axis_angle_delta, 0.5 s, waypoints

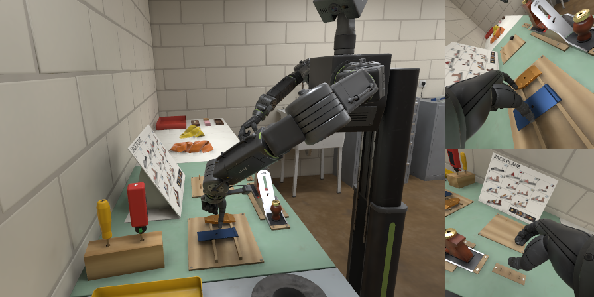R 347 -279 1029, -3 37 -93, 100 8 0, 32, tips 12 17 104, 20 62 105, 5 62 106, -8 34 56, -18 34 49. L 471 227 918, 2 -1 -100, -19 98 -1, 35, tips 14 -8 105, 13 -74 97, 5 -37 63, -8 -34 55, -18 -33 50. Base. Camera 420 1017 1357, 4 -96 -27, -100 -3 -3

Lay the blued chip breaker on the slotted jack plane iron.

right position: 0.0 0.0 0.0; gripper: 3.3; thumb: -0.1 0.0 0.0; index: 0.0 0.0 0.0; middle: 0.0 0.0 0.0; ring: 0.0 0.0 0.0; little: 0.0 0.0 -0.1
left position: -0.1 0.0 -1.2; rotation: 0.07 -0.96 -0.27 0.1; gripper: 3.4; thumb: -0.1 0.6 -0.5; index: 0.0 0.0 -0.2; middle: 0.1 0.0 0.0; ring: 0.0 0.0 0.1; little: 0.0 0.1 0.0
base: 0.0 0.0 0.0
